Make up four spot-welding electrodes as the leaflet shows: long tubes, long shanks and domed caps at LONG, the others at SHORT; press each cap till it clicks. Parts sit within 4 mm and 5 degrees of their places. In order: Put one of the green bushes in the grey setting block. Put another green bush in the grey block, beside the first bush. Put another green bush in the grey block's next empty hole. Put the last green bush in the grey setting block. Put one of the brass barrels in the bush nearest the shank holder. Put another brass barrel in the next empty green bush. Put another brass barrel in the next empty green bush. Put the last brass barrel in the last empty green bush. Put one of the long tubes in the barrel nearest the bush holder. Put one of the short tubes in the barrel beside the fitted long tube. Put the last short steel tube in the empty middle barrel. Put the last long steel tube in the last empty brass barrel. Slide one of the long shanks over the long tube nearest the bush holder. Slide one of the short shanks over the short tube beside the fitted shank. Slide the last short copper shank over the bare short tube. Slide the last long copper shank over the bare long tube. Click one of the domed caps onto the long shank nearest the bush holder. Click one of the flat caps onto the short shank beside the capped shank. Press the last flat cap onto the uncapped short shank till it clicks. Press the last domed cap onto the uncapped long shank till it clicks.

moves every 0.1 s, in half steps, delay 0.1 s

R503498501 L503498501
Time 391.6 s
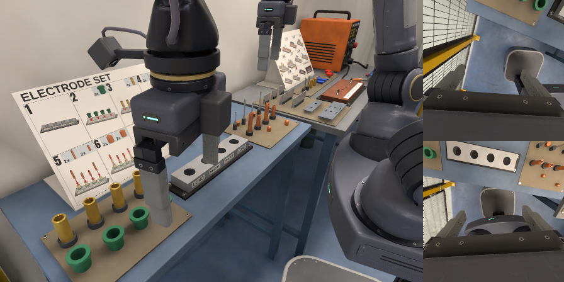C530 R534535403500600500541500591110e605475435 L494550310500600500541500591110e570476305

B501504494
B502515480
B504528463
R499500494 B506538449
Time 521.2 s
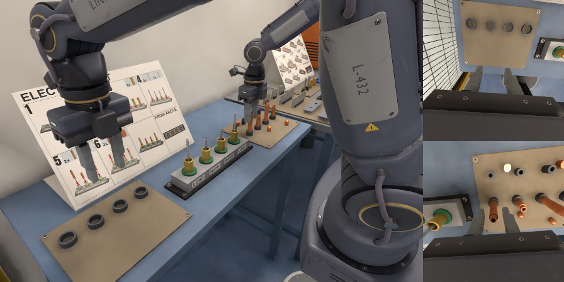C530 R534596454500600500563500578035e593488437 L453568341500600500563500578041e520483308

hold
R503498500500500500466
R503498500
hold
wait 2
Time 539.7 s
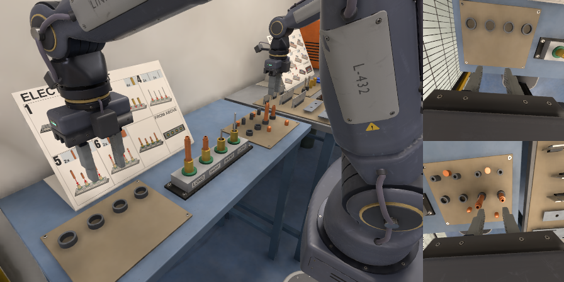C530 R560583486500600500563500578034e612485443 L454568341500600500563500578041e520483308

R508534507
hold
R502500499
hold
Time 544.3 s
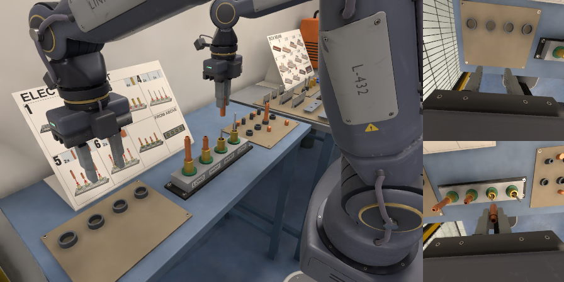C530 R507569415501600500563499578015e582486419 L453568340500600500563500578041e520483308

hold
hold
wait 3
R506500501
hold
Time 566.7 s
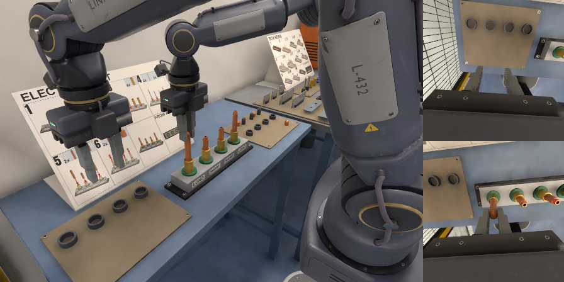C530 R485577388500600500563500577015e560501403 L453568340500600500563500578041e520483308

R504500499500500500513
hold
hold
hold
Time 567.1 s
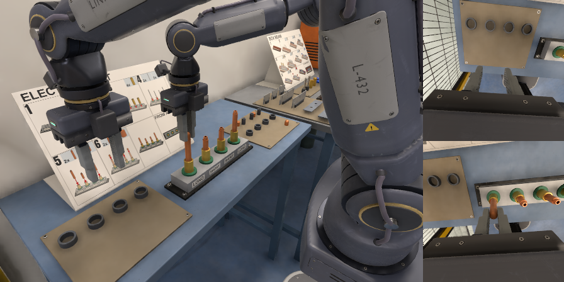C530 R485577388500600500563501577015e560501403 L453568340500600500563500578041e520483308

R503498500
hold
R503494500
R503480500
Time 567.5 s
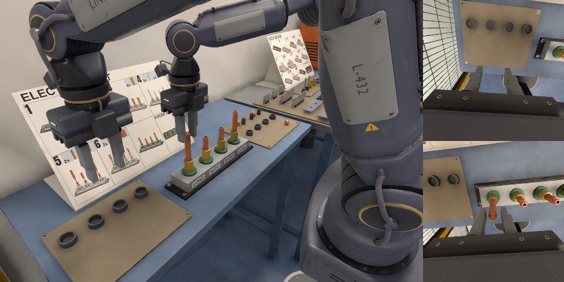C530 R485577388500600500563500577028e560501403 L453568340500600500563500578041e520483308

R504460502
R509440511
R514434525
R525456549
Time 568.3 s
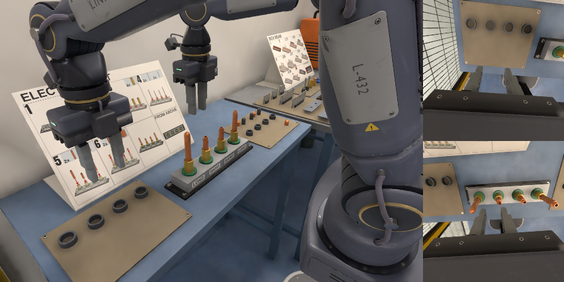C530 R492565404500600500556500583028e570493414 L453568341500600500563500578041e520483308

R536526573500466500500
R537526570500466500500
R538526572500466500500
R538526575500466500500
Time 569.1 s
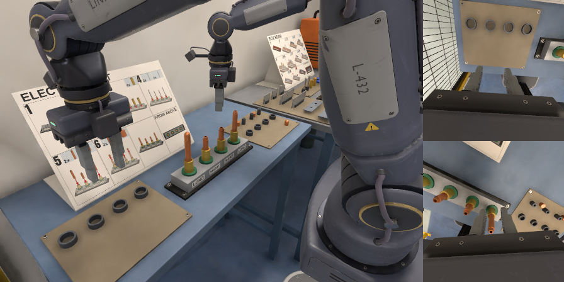C530 R508577436500600500505500600028e582492434 L453568340500600500563500578041e520483308

R536526573500466500500
R536526573501466502500
R538528572502466499500e522516544
R538534575502474499500
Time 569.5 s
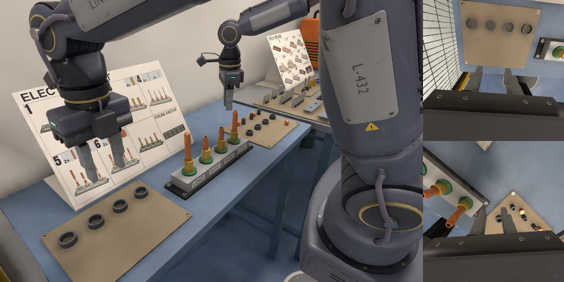C530 R514582450500600500483500598028e586493440 L453568341500600500563500578041e520483308

R538540575500482500500
R538550575
R533554565
R524552547
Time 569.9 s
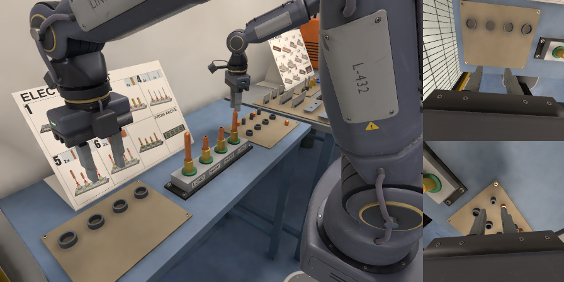C530 R523593469501600500468500595028e590499451 L453568341500600500563500578041e520482308

R514540525
R506520508
R503506500
hold
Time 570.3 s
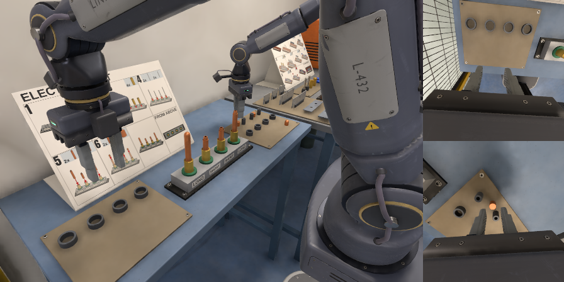C530 R525600474500600500468500595028e589502453 L453568341500600500563500578041e520482308

hold
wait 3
R500498497
hold
hold
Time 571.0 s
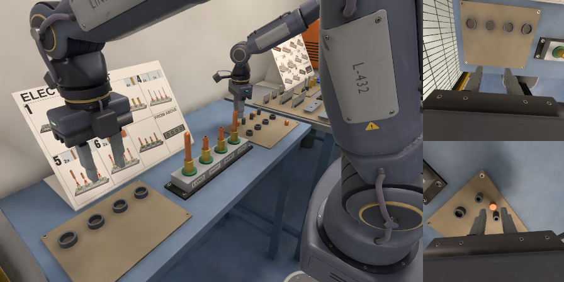C530 R525600473500600500469500595028e589502453 L453568341500600500563500578041e520482308

hold
R503510498
R503522498
R503530498
R503534500
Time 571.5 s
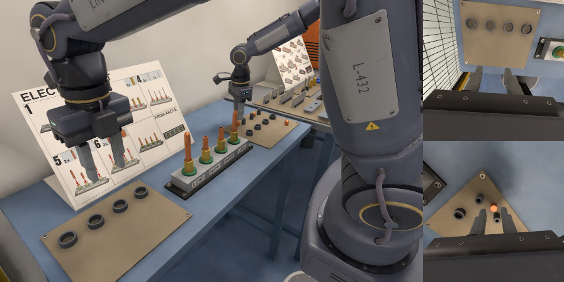C530 R525603473501600500468500595028e589502453 L453568341500600500563500578041e520482308

R503530500
R502524499
R502512499
hold
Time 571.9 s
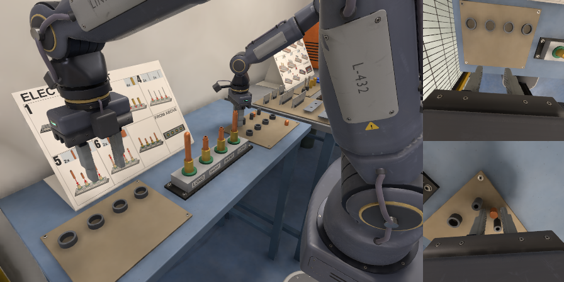C530 R525610473501600500469500595028e586506455 L453568341500600500563500578041e520482308

R503498500
R503498500500500500472
hold
hold
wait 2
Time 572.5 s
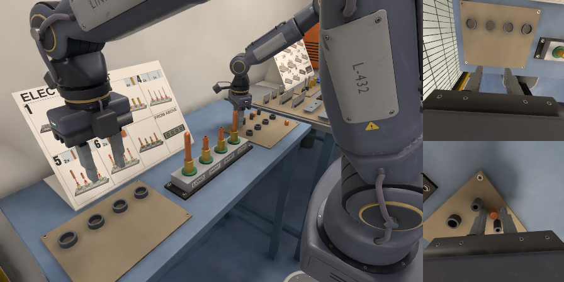C530 R525610473501600500469500595022e586506455 L453568341500600500563500578041e520482308

hold
hold
hold
R502488499
R502470499
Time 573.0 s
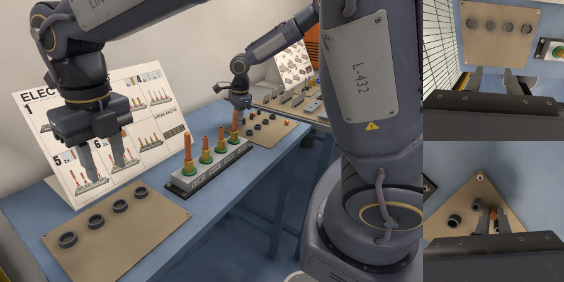C530 R525610473501600500469500595015e586505455 L453568341500600500563500578041e520482308

R499448496
R498428491
R493422475
R486432455
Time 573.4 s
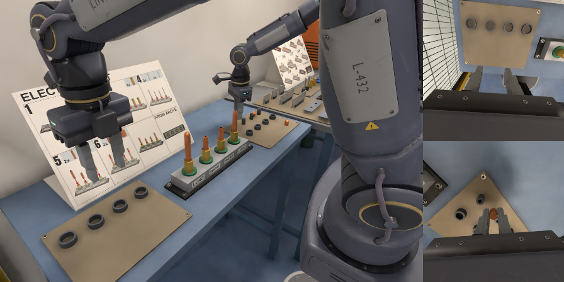C530 R524597471500600500469500595015e590499451 L453568341500600500563500578041e520482308

R480446442500506500500
R477458437500516500500
R475466436500526500500
R475472436500532500500
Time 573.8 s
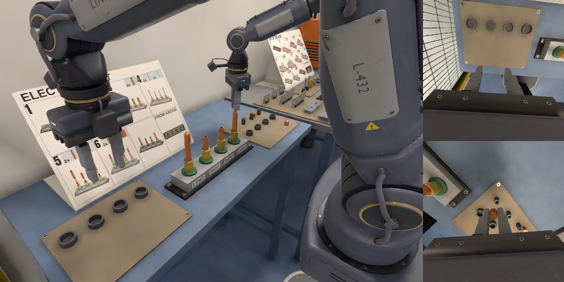C530 R519586459500600500476500597015e589494444 L453568341500600500563500578041e520482308

R477474434498534501500
R477478434498534501500
R475478436500534500500
R474480434500536500500
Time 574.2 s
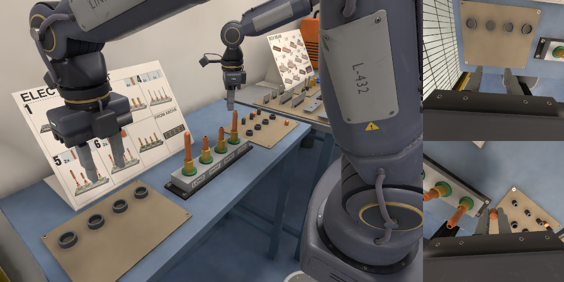C530 R514581444500600500503500600015e585491436 L453568341500600500563500578041e520482308

R477480434500534500500
R477480434498534501500
R475480436498534501500
R476480433500536500500
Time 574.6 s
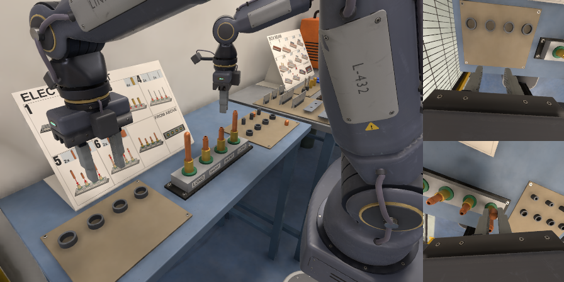C530 R508577430500600500529500596015e580490428 L453568340500600500563500578041e520482308

R477480434501534502500
R476482433500532500500
R472486428500524500500
R469494418500512500500
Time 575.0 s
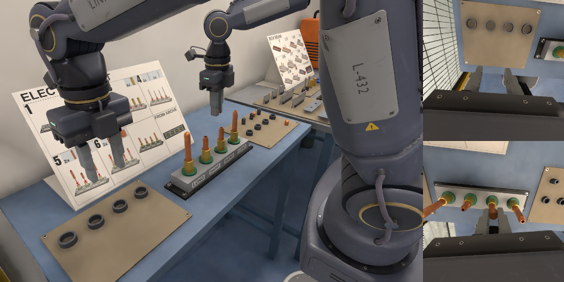C530 R502573417500600500550500587015e577489421 L453568340500600500563500578041e520482308

R474506427
R484520454
R494522479
R499512493
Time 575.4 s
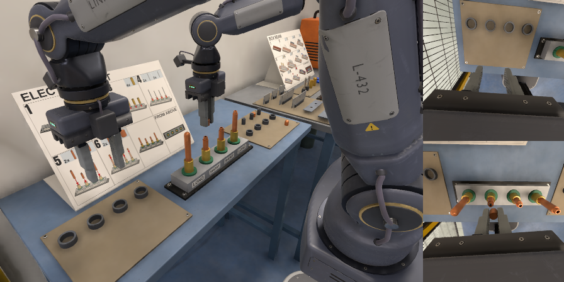C530 R496575402501600500555499584015e570492413 L453568340500600500563500578041e520482308

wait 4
R504498502
hold
R504498502
hold
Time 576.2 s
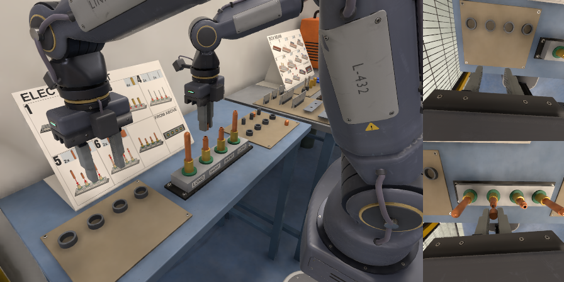C530 R496577401500600500555500584015e570493412 L453568340500600500563500578041e520482308

hold
hold
R501512502
R501524502
R501526502
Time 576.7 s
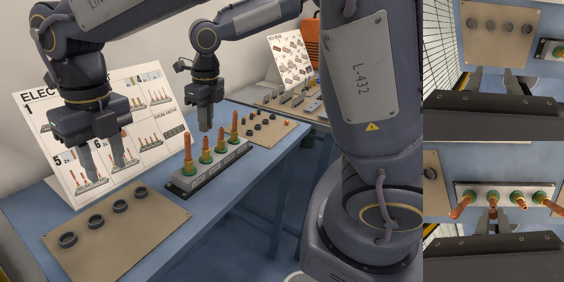C530 R496579401500600500555500584015e569494413 L453568340500600500563500578041e520482308

R503520500
R503516500
R502514499
R503514500
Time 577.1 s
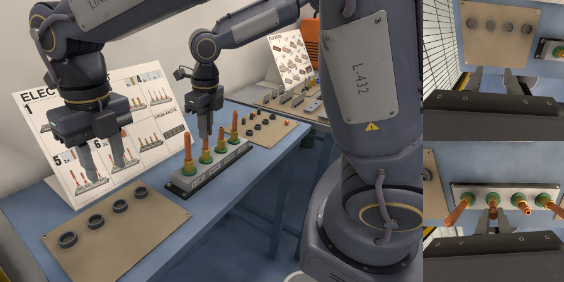C530 R496584401500600500555500584015e567495413 L453568340500600500563500578041e520482308

R503512500
R503514500
R503518500
R504518502500500500500
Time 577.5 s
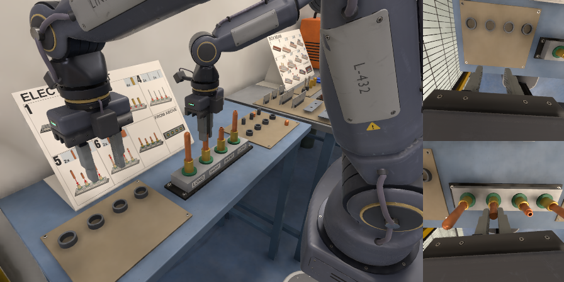C530 R496585401500600500555500584015e567495413 L454568340500600500563500578041e520482308

R504516502
R504508502
R504500502
R503498500
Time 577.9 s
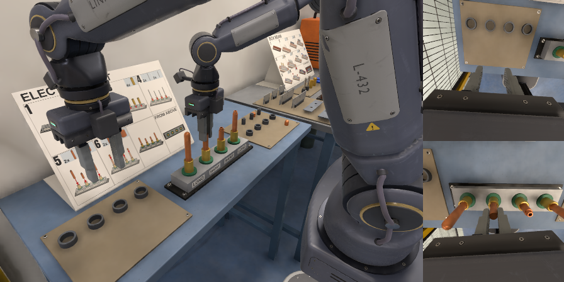C530 R496585401500600500555500584015e567495413 L453568340500600500563500578041e520483308

hold
hold
hold
R503498500500500500513
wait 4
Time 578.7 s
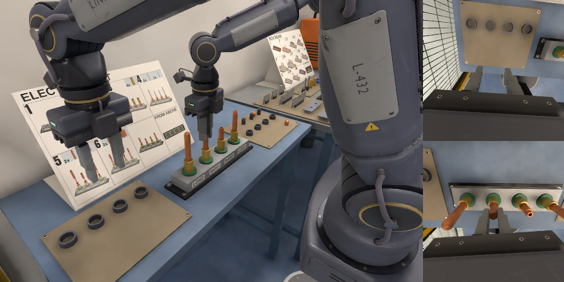C530 R496585401500600500555500584015e567495413 L453568340500600500563500578041e520482308

hold
R503494500
R503478500
R504458502
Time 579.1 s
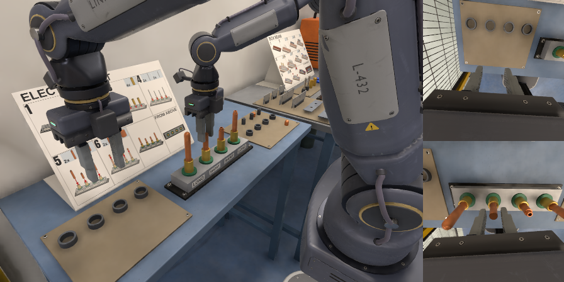C530 R496584401500600500555500584028e568495413 L453568340500600500563500578041e520482308

R508438507
R512426516
R522436538
R534458560500502500500
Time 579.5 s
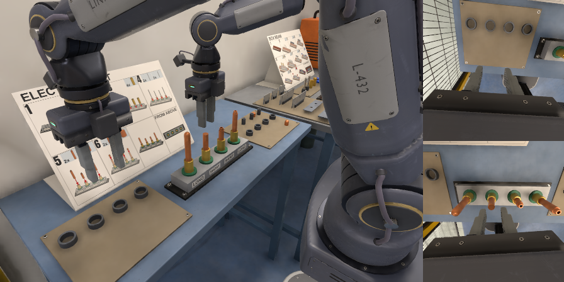C530 R497572403500600500555500584028e572491413 L453568340500600500563500578041e520482308

R539482573500510500500
R543500578500520500500e535488539
R543512578500528500500
R540518575500532500500
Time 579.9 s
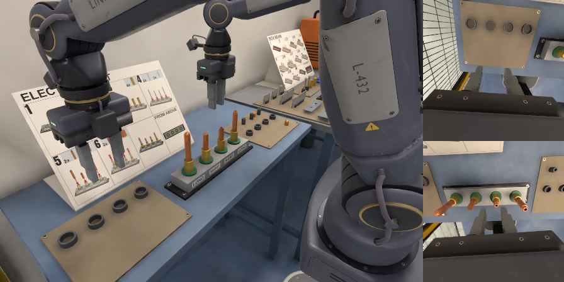C530 R505568420500600500563500577028e582487422 L453568341500600500563500578041e520483308

R541522572500534500500
R541522572500536500500
R542522574500536500500
R539522573500536500500
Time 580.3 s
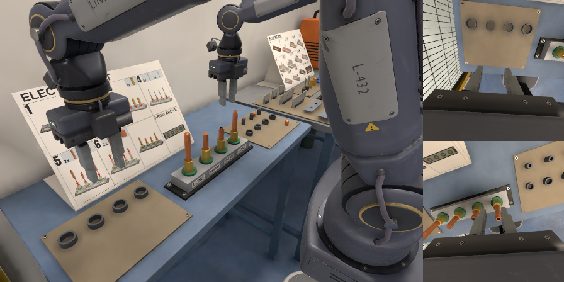C530 R513572434500600500579500561028e586486426 L453568340500600500563500578041e520483308

R539522573500536500500
R540522575500536500500
R542520574500534500500
R542522574500534500500
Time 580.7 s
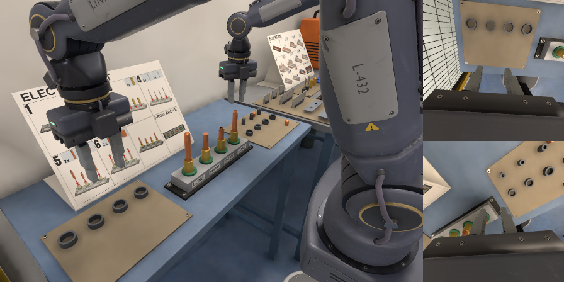C530 R522578453500600500594500534028e591486432 L453568341500600500563500578041e520483308

R540522575500536500500
R540522575502536499500
R539522573502536499500
R538524572500534500500
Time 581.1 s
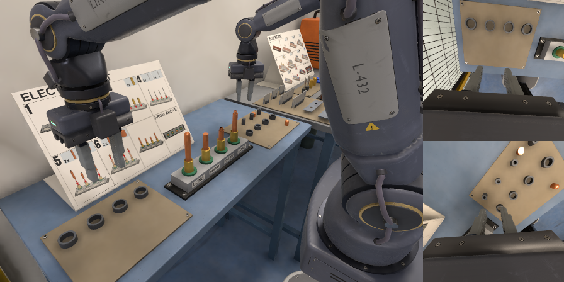C530 R531583469500600500600500507028e592488437 L453568341500600500563500578041e520483308

R540528575501526502500
R543534578501516502500
R542546577500508500500
R537554570
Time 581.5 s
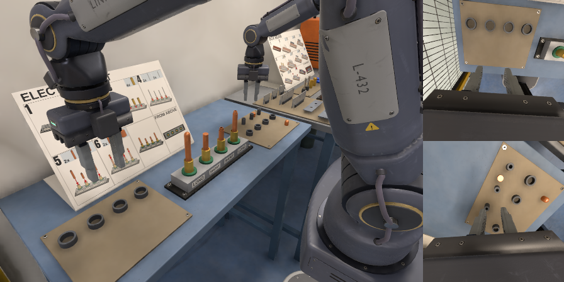C530 R539590486500600500599500490028e592493445 L453568341500600500563500578041e520483308

R527552548
R514540522
R506522505
R502506499
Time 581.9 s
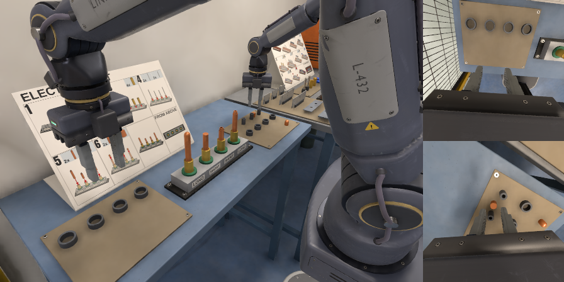C530 R544600495500600500599500489028e591498450 L453568341500600500563500578041e520483308

hold
hold
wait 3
R500498497
hold
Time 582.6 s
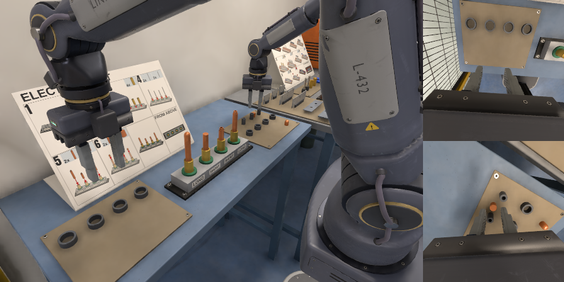C530 R544601495500600500599500489028e591498450 L453568341500600500563500578041e520483308

hold
hold
R502508499
R502520499
R502530496
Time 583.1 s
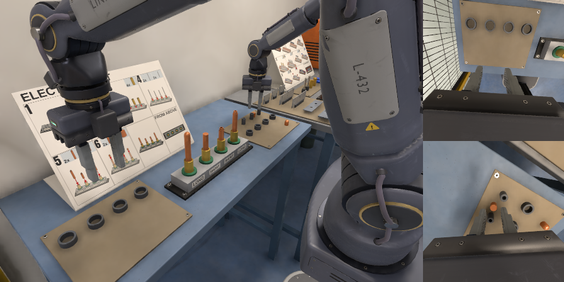C530 R543603494500600500599500489028e590499450 L453568341500600500563500578041e520483308

R500534497
R502532499
R501524502
R502512499
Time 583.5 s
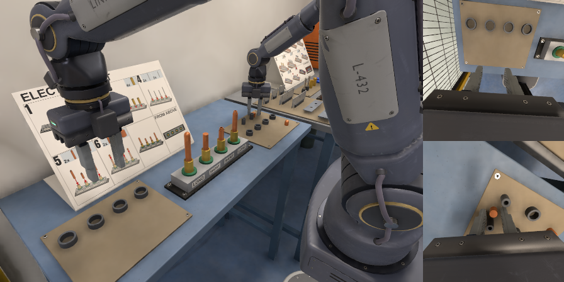C530 R543610494500600500599500489028e588502452 L453568341500600500563500578041e520483308

hold
hold
R502498499500500500472
hold
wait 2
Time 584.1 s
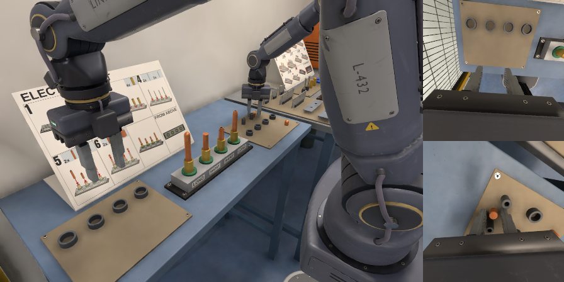C530 R543610494500600500599500489028e587502452 L453568341500600500563500578041e520483308

hold
hold
R503494500
R503480500
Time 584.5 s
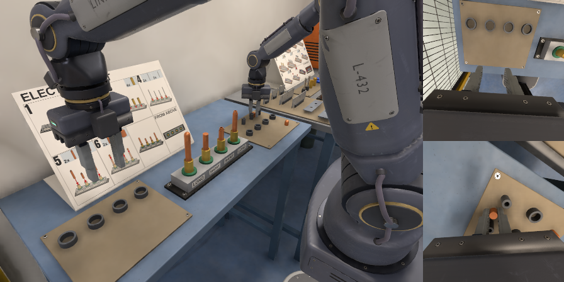C530 R543610494500600500599500489015e588502452 L453568341500600500563500578041e520483308

R502462499
R499440496
R497426490
R492426473
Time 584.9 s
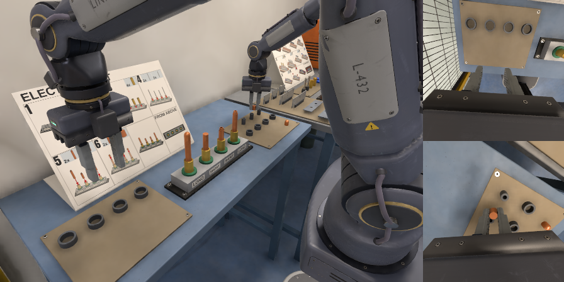C530 R543598493500600500599500489015e591496448 L453568341500600500563500578041e520483308

R482434458
R477446444500494500500
R473454435500488500500
R470462432500478500500
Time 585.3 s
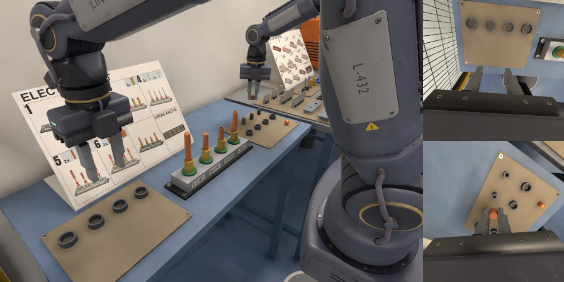C530 R539587484500600500600500493015e593491442 L453568341500600500563500578041e520483308

R470468429500470500500
R470472429500466500500
R469474428500466500500
R468476426500466500500
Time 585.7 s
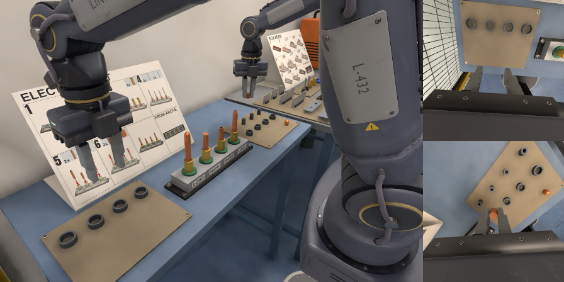C530 R531580468500600501599500515015e594486436 L453568341500600500563500578041e520483308

R469476428500468500500
R470476429497468500500
R469476428497466500500
R469476431500466500500
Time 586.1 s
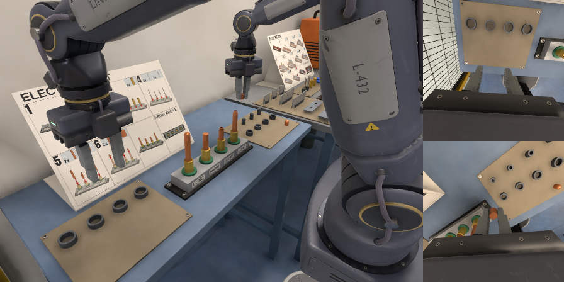C530 R523574450500600500590500543015e592484430 L453568341500600500563500578041e520483308

R468474426500466500500
R469476428500468500500
R469480428500468500500
R467482425498474501500
